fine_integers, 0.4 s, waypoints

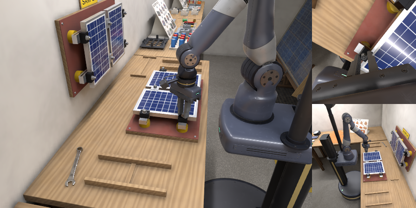R 317 90 94, 0 0 -100, 78 -62 0, 20. Base. Camera 258 873 604, 17 -84 -52, -98 -21 1
31677,9044,9418,-28281,-13646,-87,2000,0,0,0

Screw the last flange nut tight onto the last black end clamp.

31616,9047,9548,-19044,-25021,-32,2000,-11,0,0
